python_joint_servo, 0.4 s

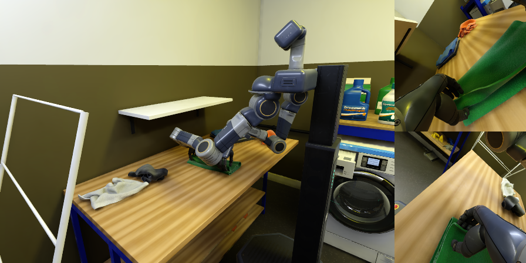R joints -42 21 -7 93 19 -92 -34, 305 129 837, -1 -18 -98, 3 98 -18, 36, tips 15 21 124, 21 72 125, 4 72 126, -12 73 121, -28 75 109. L joints 42 52 -69 63 93 -70 -86, 547 140 839, 15 -18 -97, -2 98 -19, 36, tips 15 -21 124, 21 -72 125, 4 -72 125, -13 -73 122, -28 -75 109. Torso joints 591. Base. Camera -273 1041 1354, 63 -72 -28, -76 -65 -3
right.servo_j([-0.740, 0.359, -0.126, 1.630, 0.331, -1.604, -0.601])
right.gripper.move(0.036)
right.move_thumb(0.015, 0.021, 0.124)
right.move_index(0.021, 0.072, 0.125)
right.move_middle(0.004, 0.072, 0.126)
right.move_ring(-0.012, 0.073, 0.121)
right.move_little(-0.028, 0.075, 0.109)
left.servo_j([0.731, 0.904, -1.210, 1.097, 1.631, -1.230, -1.494])
left.gripper.move(0.036)
left.move_thumb(0.015, -0.021, 0.124)
left.move_index(0.021, -0.072, 0.125)
left.move_middle(0.004, -0.072, 0.125)
left.move_ring(-0.013, -0.073, 0.122)
left.move_little(-0.028, -0.075, 0.109)
torso.move(0.591)
base.move(0.000, 0.000, 0.000)

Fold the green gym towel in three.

right.servo_j([-0.746, 0.354, -0.124, 1.619, 0.351, -1.551, -0.604])
right.move_little(-0.028, 0.074, 0.109)
left.servo_j([0.746, 0.919, -1.225, 1.113, 1.598, -1.235, -1.462])
left.move_index(0.021, -0.073, 0.126)
left.move_little(-0.028, -0.074, 0.109)
